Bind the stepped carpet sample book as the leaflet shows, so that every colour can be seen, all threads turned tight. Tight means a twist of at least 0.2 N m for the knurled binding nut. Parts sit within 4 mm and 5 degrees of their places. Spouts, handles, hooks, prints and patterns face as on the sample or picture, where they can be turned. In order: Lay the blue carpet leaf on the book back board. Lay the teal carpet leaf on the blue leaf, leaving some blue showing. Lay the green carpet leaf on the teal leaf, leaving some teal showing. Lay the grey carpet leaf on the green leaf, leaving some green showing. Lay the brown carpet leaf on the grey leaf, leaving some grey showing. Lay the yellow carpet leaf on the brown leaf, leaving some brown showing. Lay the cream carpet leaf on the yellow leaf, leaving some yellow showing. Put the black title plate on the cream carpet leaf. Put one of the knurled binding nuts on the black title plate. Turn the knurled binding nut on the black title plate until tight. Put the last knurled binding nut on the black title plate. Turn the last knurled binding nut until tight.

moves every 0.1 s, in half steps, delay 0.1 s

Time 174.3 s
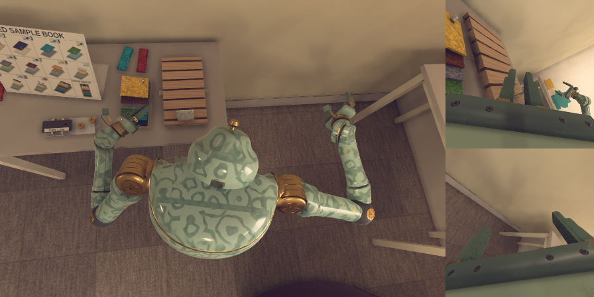C573 R647726369531553579534416543110e647715257 L446743363568507573555430455016e412751252

L519488506504506499500
L529482509507512498500
L543476512509516497500
L556468514513520498500
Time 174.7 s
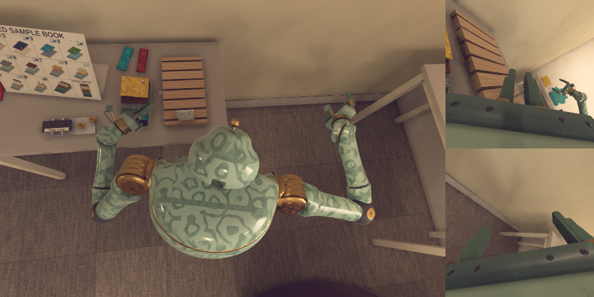C573 R647727369531553579535416543110e647715257 L450741365572504569552431450016e411753256

L565460513515522499500
L570456510517526499500
L577452504518530502500e478502575
L582448499520532504500e474494582
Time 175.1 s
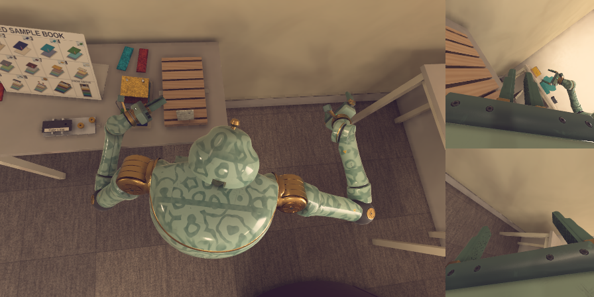C573 R648727369531553579535416543110e647715257 L464733368582496556542437435016e409755268

L585448491521534507500e478488589
L583450483523536507500e479482592
L581454476524538512500e478474596
L574460471522536516500e478464596
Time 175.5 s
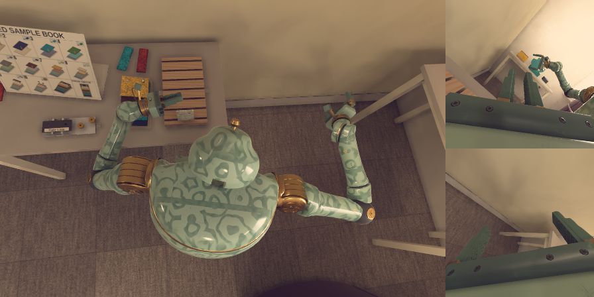C573 R648727369531553579535416543110e647715257 L484721366595494530523452415016e404753287

L565468466524536518500e475452591
L555478465523534520500e474442586
L543486465522530524500e473432577
L531494468521528528500e472424569
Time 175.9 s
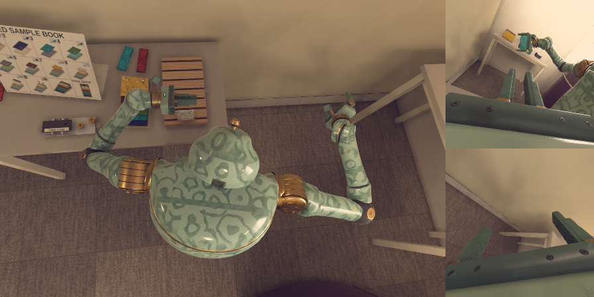C573 R648727369531553579535416543110e647715257 L497715360600503507507467406016e398743307

L517502474521524528500e473418557
L504508482518518529500e471416543
L491512489516514530500e471412533
L478514495514510528500e471414518
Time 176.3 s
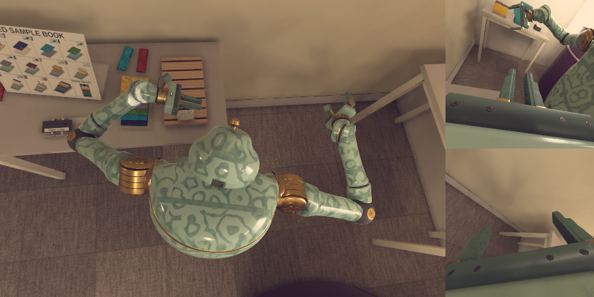C573 R648727369531553579535416543110e647715257 L501716355596526491495483402016e393726319

L468512500515506526500e473418504
L462510507511502525500e473426493
L457508509510498522500e477430486
L454504513508496520500e476440478
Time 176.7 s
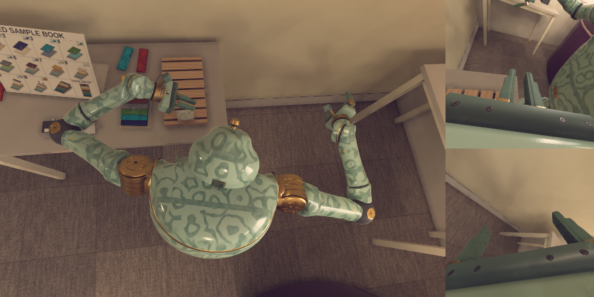C573 R648727369531553579535416543110e647715257 L493719355589545491494491401016e387709321

L451500514507494517500e478448472
L452498512506492513500e483456469
L453496510505492510500e482466465
L455494509504490508500e486474466
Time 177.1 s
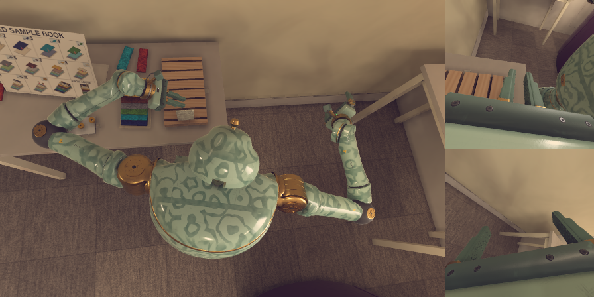C573 R648727369531553579535416543110e647715257 L483719358584555498500496400016e382697315

L461492511504490506500e487480469
L466492508503492503500e488484471
L469494505502494501500e490490472
L474494502502494501500
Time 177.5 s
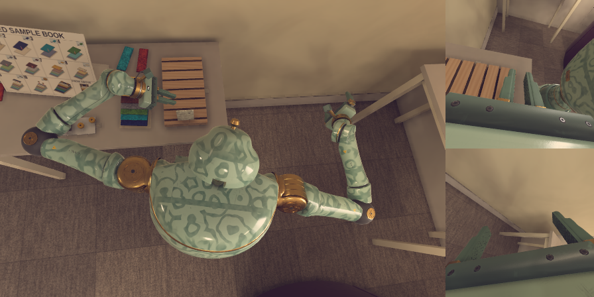C573 R648727369531553579535416543110e647715257 L474717360582557505507499400016e379692307

L480494502502494501500
L487496502
L491498501500498500500
L494498500
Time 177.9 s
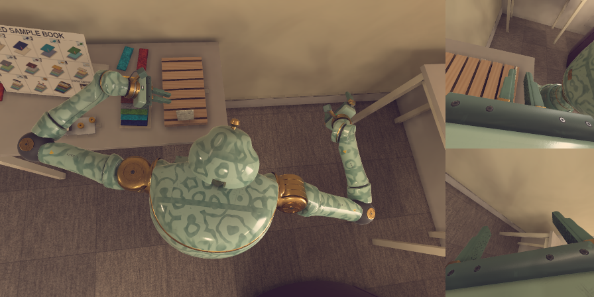C573 R648727369531553579535416543110e647715257 L470716361581558508510500401016e377692303

hold
hold
L504516499500500500518
L506534500
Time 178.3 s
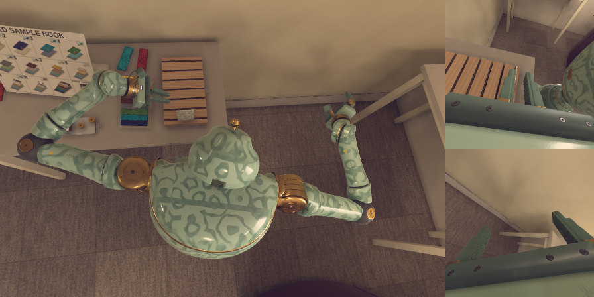C573 R648727369531553579535416543110e647715257 L470716361581557508511500401016e377692302

L506554500
L506566500
L508572501
L512570502
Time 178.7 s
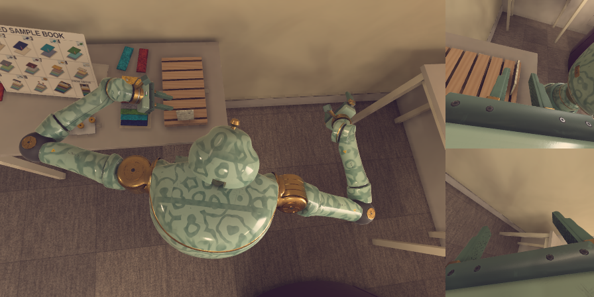C573 R648727369531553579535416543110e647715257 L471729361581557508510500401034e378693303

L514554502
L513536500
L507518498
L503504499
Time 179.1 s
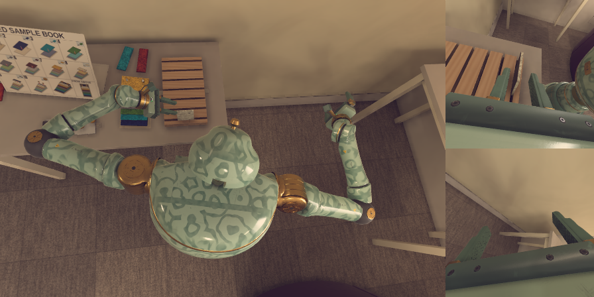C573 R648727369531553579535416543110e647715257 L474740361581558508510500401034e379696307

L500498500
L500498500503500499500
hold
L500498500500500500500
hold
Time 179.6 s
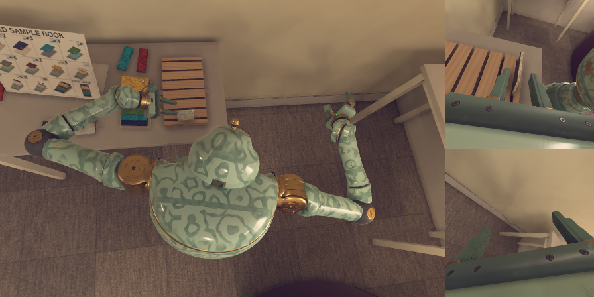C573 R648727369531553579535416543110e647715257 L474740361582557509510501401034e379696307

hold
L506512500
L514526502
L520532504
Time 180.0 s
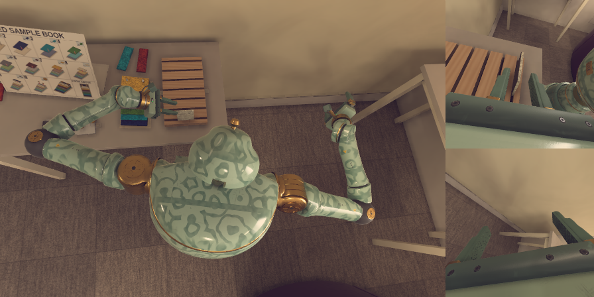C573 R648727369531553579535416543110e647715257 L475741361582557509510500401034e379696307

L521534507
L519532506
L516526503
L508514501
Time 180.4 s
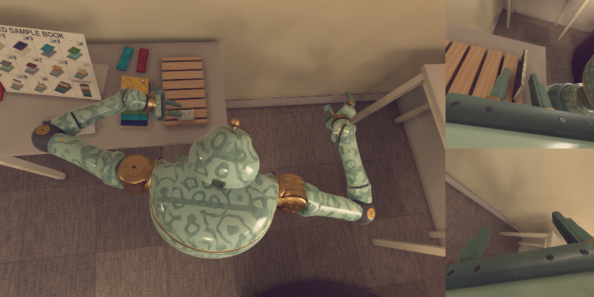C573 R648727369531553579535416543110e647715257 L479748363582557508510500401034e381699313

hold
hold
L500500500
L500500500500498500466
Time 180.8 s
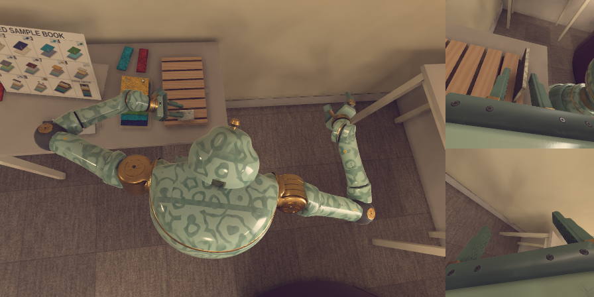C573 R648727369531553579535416543110e647715257 L480750363582557509510500401034e382700314

hold
L499500497500500500500
hold
L499500504
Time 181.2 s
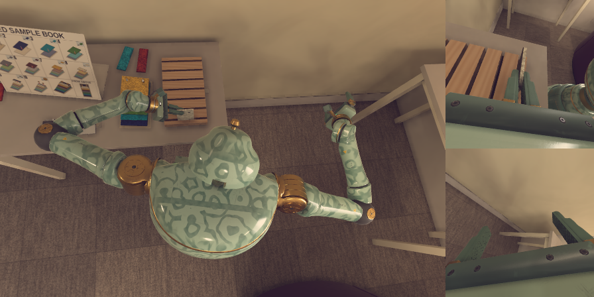C573 R648727369531553579535416543110e647715257 L480750362582557509511500401007e382700314

hold
L497496503
L491480501
L480458502502498501500
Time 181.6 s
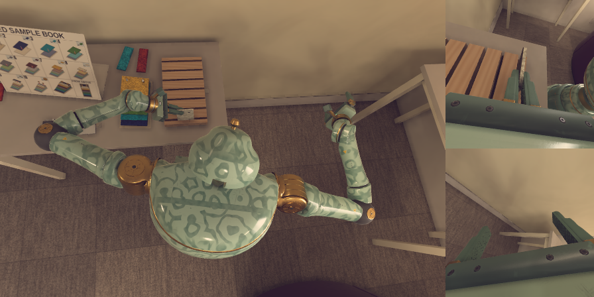C573 R648727369531553579535416543110e647715257 L480750362582557508510499401006e382700314

L469442505496492494500
L461436511489486488500
L458438512484482484500
L458440514481478481500
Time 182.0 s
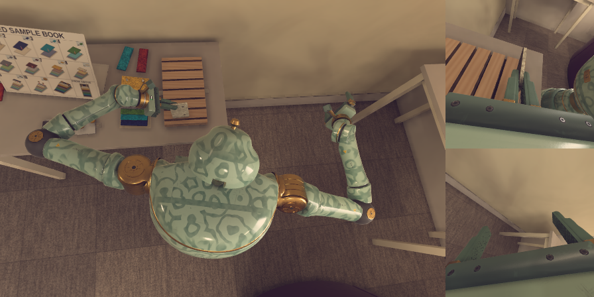C573 R648727369531553579535416543110e647715257 L473738364584553511518492402006e379696307

L455442515480476479500
L455444515480478479500
L453446516480478479500
L453450516480478479500
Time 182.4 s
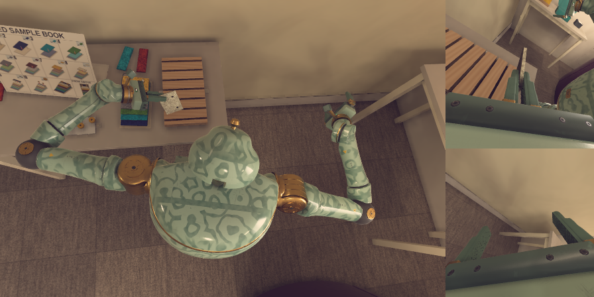C573 R648727369531553579535416543110e647715257 L463725367589542518532474409006e376693298

L451456516481478479500
L450460513481478479500
L447466515481476479500e495500463
L447474515482478477500
